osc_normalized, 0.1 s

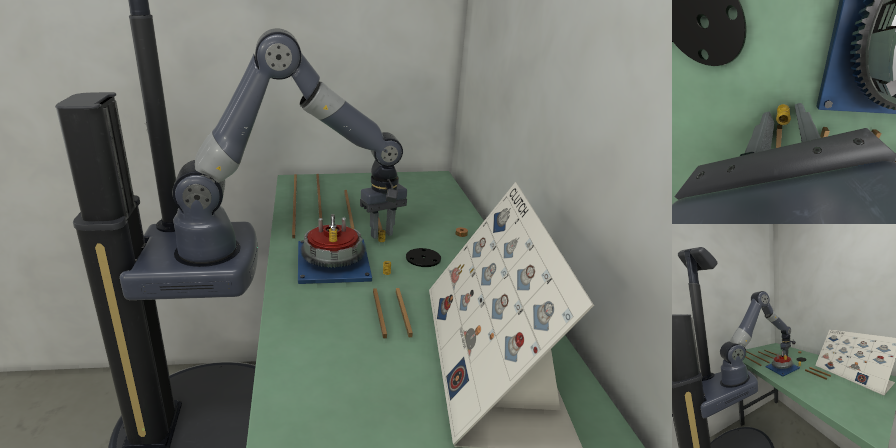R 508 29 27, -1 0 -100, -93 -36 1, 34. Base. Camera 323 -1191 653, 5 90 -44, 100 -5 0

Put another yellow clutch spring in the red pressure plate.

[0.000, 0.000, 0.000, 0.000, 0.000, 0.000, 1.00, 0.000, 0.000, 0.000]
